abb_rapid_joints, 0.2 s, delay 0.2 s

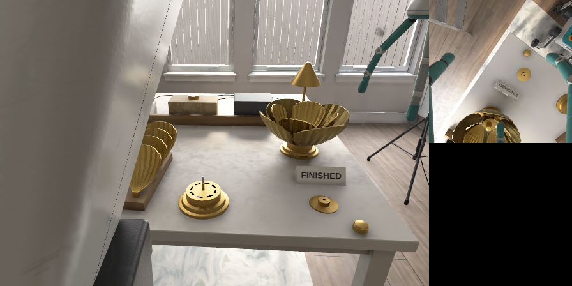R joints 67 78 -63 89 -95 95 100, 457 -497 253, 0 0 -100, 0 100 0, 175, tips 0 -96 200, 83 48 200, -83 48 200. Torso joints 461. Base. Camera -71 -109 418, 90 -2 -43, -2 -100 -1
MoveAbsJ [66.9,78.0,-62.8,89.0,-95.4,94.7,99.6], vmax, fine, tool0;
g_MoveTo 174.9;
Set_thumb [0.0,-96.2,199.6];
Set_index [83.2,47.9,199.6];
Set_middle [-83.2,47.9,199.6];
Set_torso [460.5];
Set_base [0.0,0.0,0.0];

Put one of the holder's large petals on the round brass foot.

MoveAbsJ [66.7,78.2,-62.9,88.4,-95.2,94.4,98.9], vmax, fine, tool0;
Set_base [41.8,104.5,-0.2];
